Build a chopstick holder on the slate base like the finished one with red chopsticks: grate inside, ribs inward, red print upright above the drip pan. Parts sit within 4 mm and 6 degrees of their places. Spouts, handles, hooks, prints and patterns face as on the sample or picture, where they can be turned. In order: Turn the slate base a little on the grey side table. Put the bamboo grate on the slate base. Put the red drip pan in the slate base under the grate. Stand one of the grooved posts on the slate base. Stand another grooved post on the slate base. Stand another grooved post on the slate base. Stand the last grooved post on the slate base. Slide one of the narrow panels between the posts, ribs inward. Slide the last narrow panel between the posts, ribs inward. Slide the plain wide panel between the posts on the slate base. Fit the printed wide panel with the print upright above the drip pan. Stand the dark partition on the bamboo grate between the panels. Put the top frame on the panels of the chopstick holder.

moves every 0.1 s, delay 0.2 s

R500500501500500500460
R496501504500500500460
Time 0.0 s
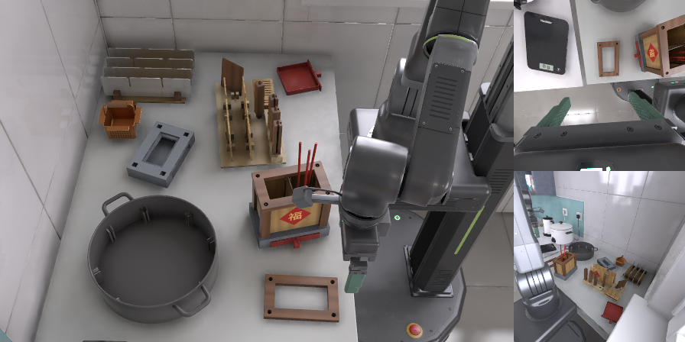C552 R541708366500600500501500600110e580609440

R491503510500501500460
R482506519500502500500
R472510527500503500460
R465512532500503500481
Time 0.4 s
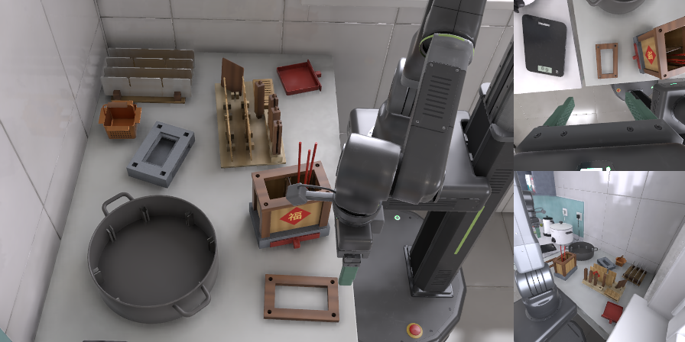C552 R538710369500600500502500600084e579609440

R463513535500503500500
R463513536500504500500
R462513535500504501500
R462513535500503501500
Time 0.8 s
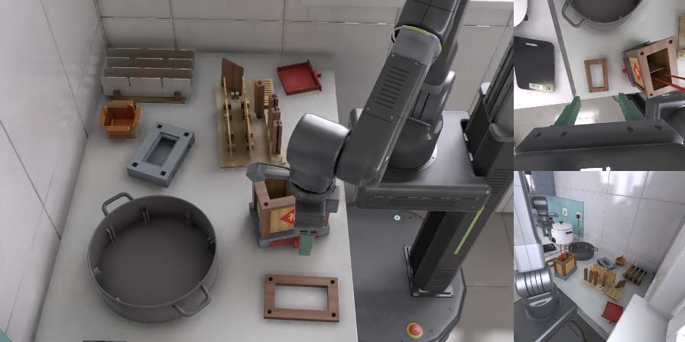C552 R522715383501600500507500600064e575609443

R463513536500503500500
R463513536500504500500
R462513535501504501500
R462513535501503501500
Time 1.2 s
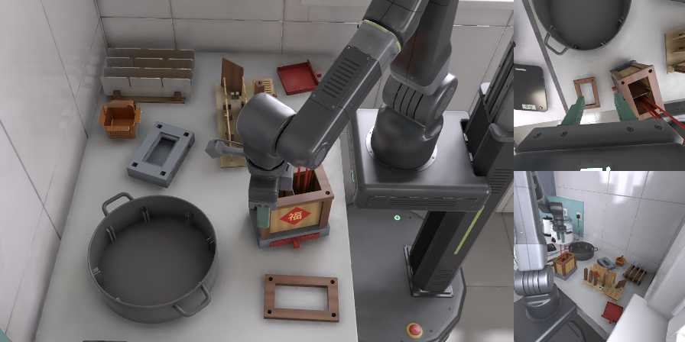C552 R505721398501600499513501599055e567610443

R463513535500503501500
R463513535500504501500
R463513535500504500500
R463513535500503500500
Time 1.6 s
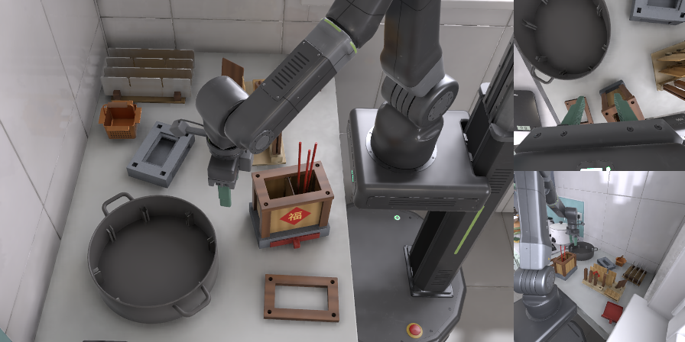C552 R488728413500600500518500598055e557612444

R463513535501503501500
R463513535501504501500
R463513535500504501500
R463513535500504501500
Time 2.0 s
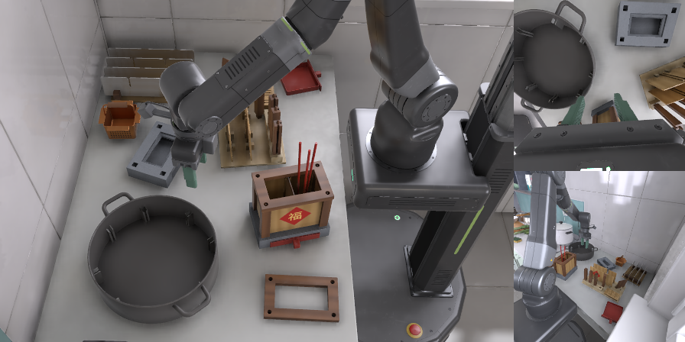C552 R471734428500600500523500597055e543617445

R464513535500504500500
R464514535500503500500
R464515534501503501500
R467520532501503501500
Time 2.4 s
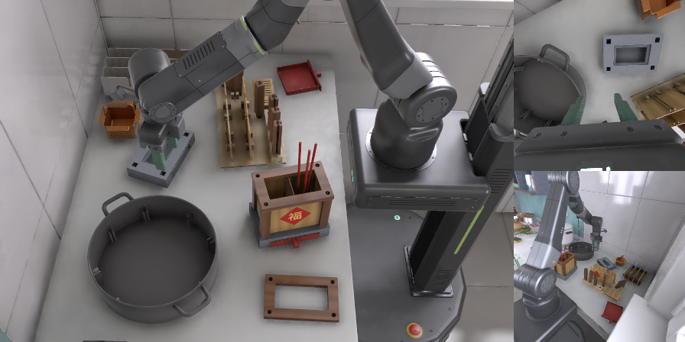C552 R454740443501600499529500596055e529624449

R471528528500503501500
R478535521500502500500
R487537512500501500500
R495531505500501501500
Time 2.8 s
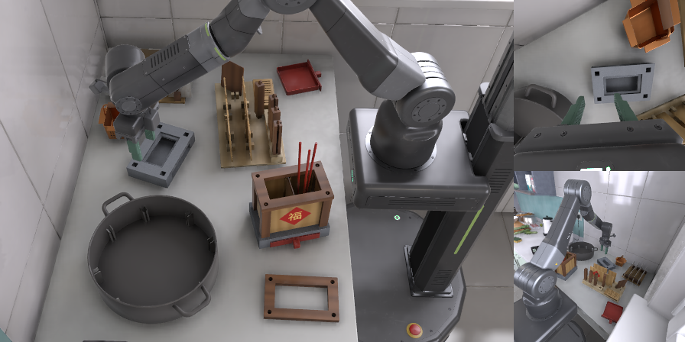C552 R439751457500600500533500594055e515635454

R500520502
R501510501
hold
R501501500
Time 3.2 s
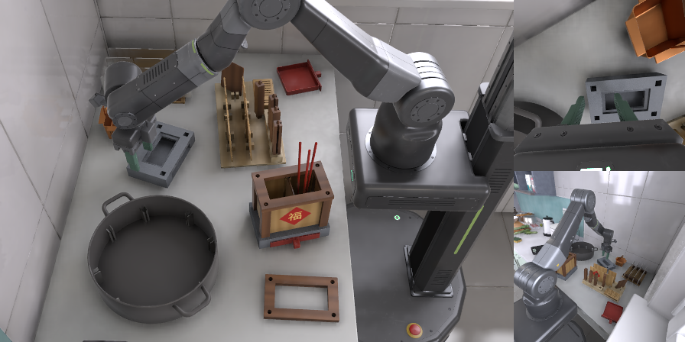C552 R437763459500600500534500594055e506643454

hold
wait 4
R501498500
hold
hold
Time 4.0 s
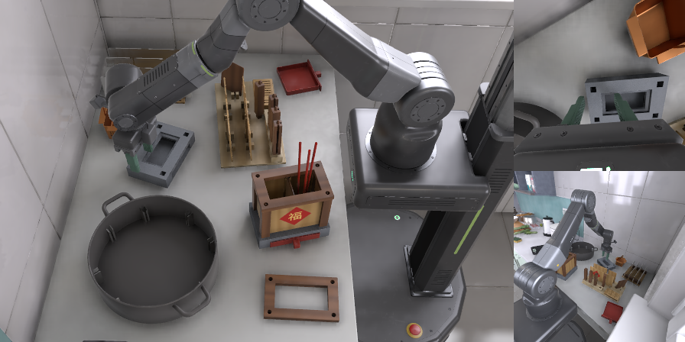C552 R437764459500600500534500594055e506644454

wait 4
R506500496
R510501493
R509503493
R506505495
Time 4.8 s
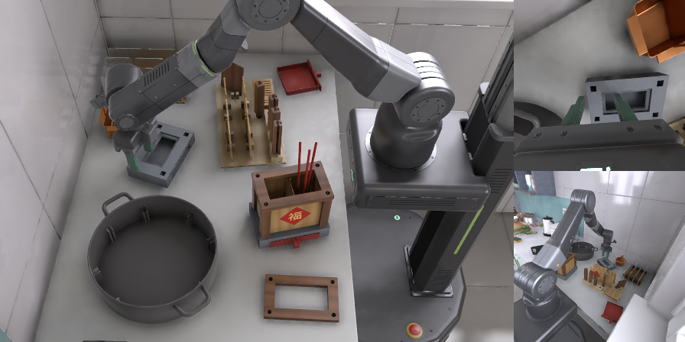C552 R437764458500600500534500594055e506643454

R504509497
R502513499
R501515500
R501513501
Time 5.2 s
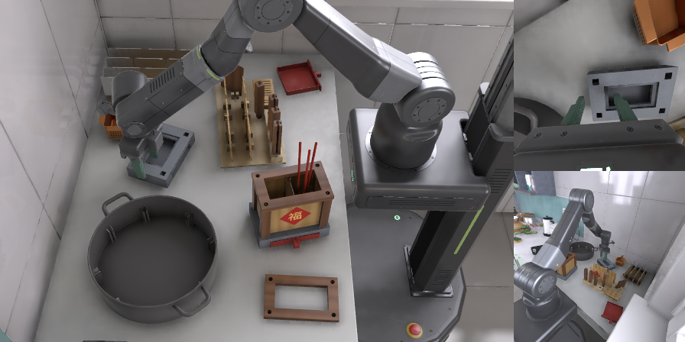C552 R440767456500600500534500594055e507643452

R501509501
R501505500
R501502500
hold
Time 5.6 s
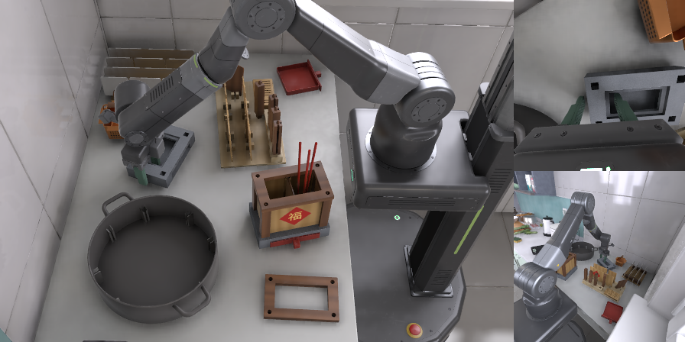C552 R440772456500600500534500594055e504647452

R501499501500500500460
R501499501500500500460
R501499500500500500460
R501499500500500500460
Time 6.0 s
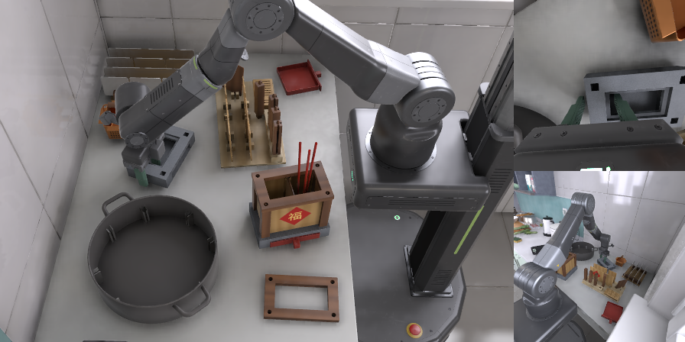C552 R440773456500600500534500594055e504647452

R501499500500500500490
R501499500500500500490
R501499500500500500490
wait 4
R498499504500505500500
R496499508500511500500
R493499512500516500500
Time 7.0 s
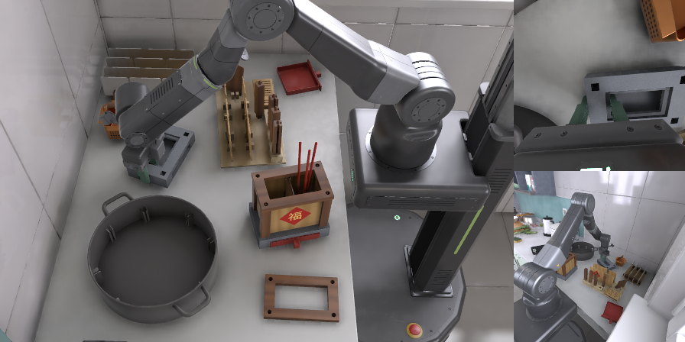C552 R440773456500600500535500594036e504647452

R492499514501520501500
R492498514501521501500
R492498514501520501500
R493498512501518501500
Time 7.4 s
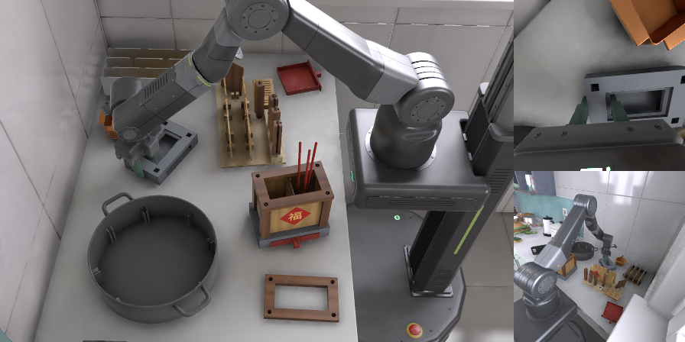C552 R437773460501600499555500583036e502649454

R495497509500514500516
R497497505501509500500
hold
hold
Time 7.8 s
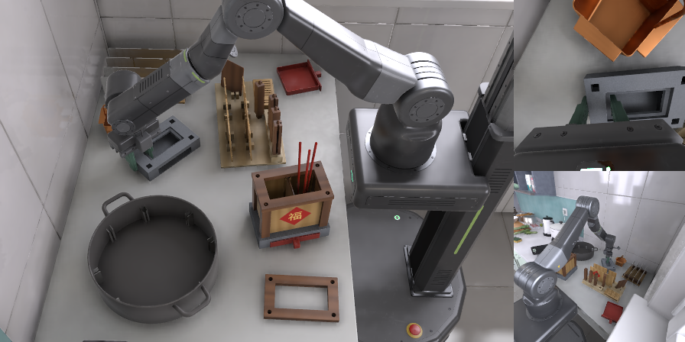C552 R434774465501600499572500569036e500650457

hold
hold
hold
hold
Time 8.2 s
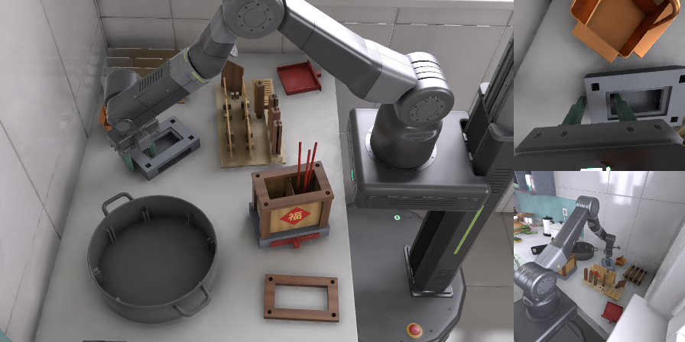C552 R434773465500600500573500568052e500650457

hold
R501492501
R501482501
R501467501
R502456501499501500500
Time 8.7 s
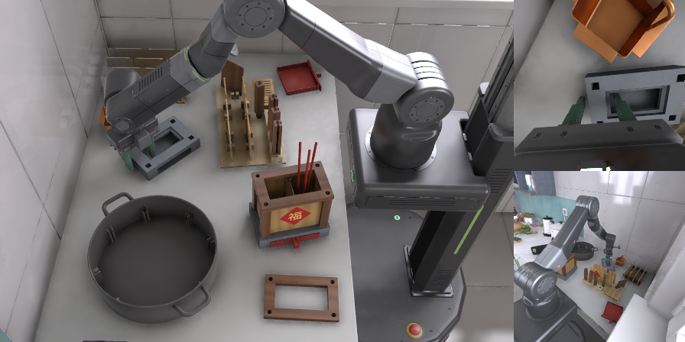C552 R434771465500600500573500568052e501650457

R506450504499502500500
R511450509499502500516
R517454515499504499500
R524460521498506498500
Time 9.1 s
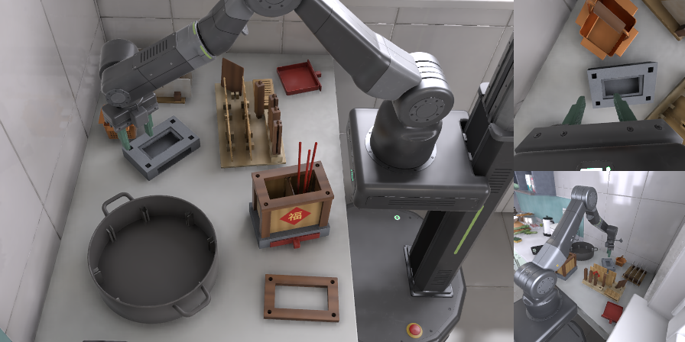C552 R435751466500600499575500566052e509640459

R531469526498507498500
R535478530497509498500
R538487532497510497500
R539494534497509497500
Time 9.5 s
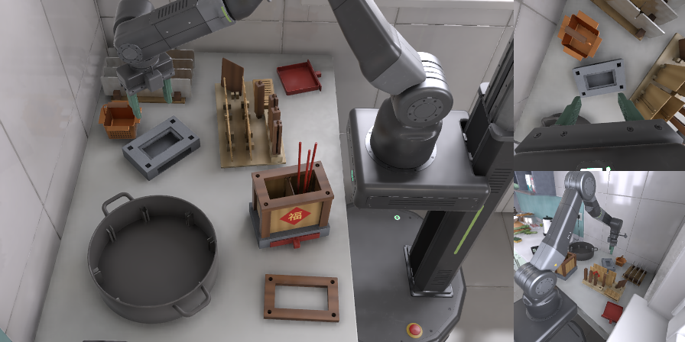C552 R447736476502600496581501559068e521628465

R540498534497509498500
R540499534497510498500
R539499534497510498500
R539499534497510498500
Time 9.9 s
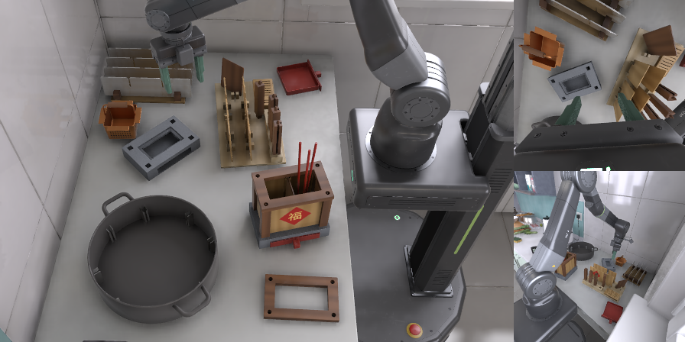C552 R464733492504599490589501546068e531621473

R540499533496510498500
R540499533496510499500
R539499534497510499500
R539500533497509498500
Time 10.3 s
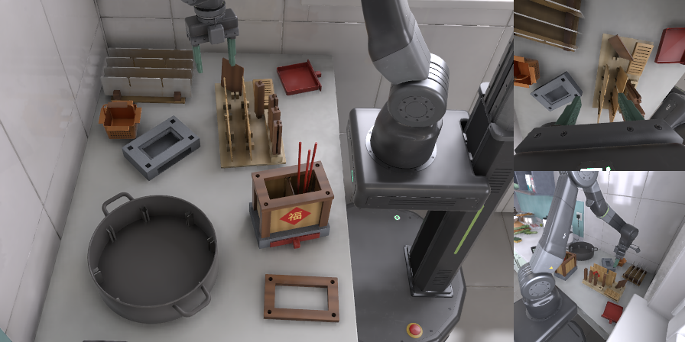C552 R481733507505599484595501532068e540617481

R539502533496509498500
R537506532497510499500
R533518528497508499500
R527531522498506500500
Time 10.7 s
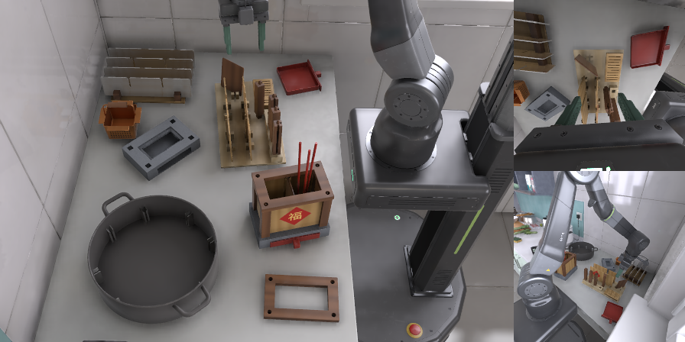C552 R497734523504597477599500517068e547615489

R516542513499504500500
R507547505
R502543501
R500533499
